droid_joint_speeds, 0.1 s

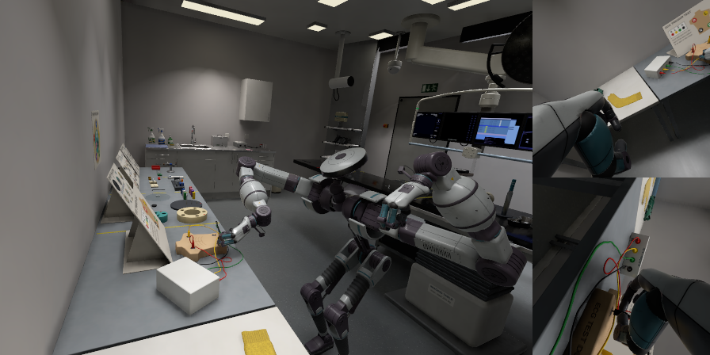R joints 145 43 -120 129 14 -76 31, 773 -145 70, 73 -58 -36, 61 79 -2, 0, tips 25 46 133, 29 70 136, 9 56 78. L joints 149 97 -59 124 101 -103 29, 429 496 334, 0 0 -100, -100 -1 0, 9, tips 24 -37 133, 26 -79 135, 8 -54 93. Torso joints 283. Base. Camera 1234 968 663, -52 -82 -22, -85 52 9

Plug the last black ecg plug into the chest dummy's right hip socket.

[0.01, 0.00, 0.01, 0.00, 0.01, 0.00, -0.01, 1.00, 0.000, 0.000, 0.000, -0.003, 0.010, -0.001, 0.000, 0.000, 0.000, 0.00, 0.00, 0.00, 0.00, 0.00, 0.00, 0.00, 0.93, 0.000, 0.000, 0.000, 0.000, 0.000, 0.000, 0.000, 0.000, 0.000, 0.000, 0.000, 0.000, 0.00]
